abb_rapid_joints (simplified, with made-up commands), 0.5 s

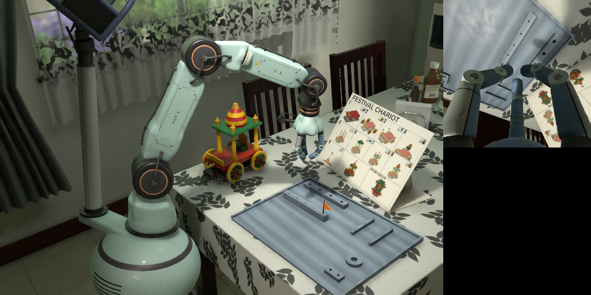R joints 42 16 93 10 65 -31, 359 -310 219, 0 5 -100, 96 -27 -1, 14, tips 0 -15 146, 13 7 146, -13 7 146. Torso joints 191. Base. Camera -853 -871 961, 71 53 -47, 57 -82 -6
MoveAbsJ [42.4,15.6,93.5,10.2,65.0,-30.7], v10, fine, tool0;
g_MoveTo 13.7;
Set_thumb [0.0,-15.4,146.0];
Set_index [12.7,7.1,145.6];
Set_middle [-12.7,7.4,145.7];
Set_torso [190.9];
Set_base [0.0,0.0,0.0];

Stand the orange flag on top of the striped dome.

MoveAbsJ [49.1,27.0,92.9,11.9,55.6,-64.4], v300, fine, tool0;
g_MoveTo 15.8;
Set_thumb [0.0,-16.1,146.4];
Set_index [14.0,7.5,146.0];
Set_middle [-13.7,7.8,146.1];
